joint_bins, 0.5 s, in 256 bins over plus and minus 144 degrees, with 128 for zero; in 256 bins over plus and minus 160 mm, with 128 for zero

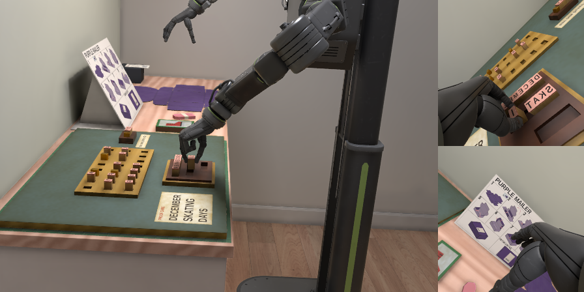R joints -15 134 -7 121 78 -21 60, 476 -352 1100, 0 0 -100, 100 0 0, 81, tips 13 -10 103, 18 89 104, 3 90 105, -11 90 102, -24 88 86. L joints 72 73 -118 127 10 -51 92, 398 272 869, 0 0 -100, -100 0 0, 6, tips 13 -25 104, 13 -51 106, 6 -38 53, -8 -35 47, -18 -35 43. Torso joints 798. Base. Camera 359 1654 1343, -2 -95 -30, -100 0 6

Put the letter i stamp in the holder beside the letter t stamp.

128 128 128 128 128 128 128 255 128 128 128 128 128 128 128 128 128 128 128 128 128 128 128 128 128 128 128 128 128 128 0 128 128 128 128 128 128 128 128 128 128 128 128 128 128 128 128 128 128 128
